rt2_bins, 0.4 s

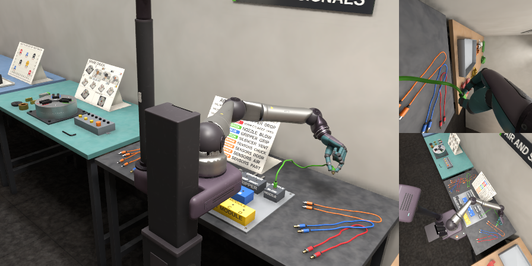R 572 -239 983, -66 -27 -70, 38 -92 0, 2, tips 15 35 125, 16 59 125, 7 45 62, -10 43 56, -22 42 51. Base. Camera -816 -754 1726, 68 61 -40, 67 -74 2

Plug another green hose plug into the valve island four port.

0 127 128 128 128 128 128 254 128 128 128 128 128 128 128 128 128 128 128 128 128 128 128 104 166 128
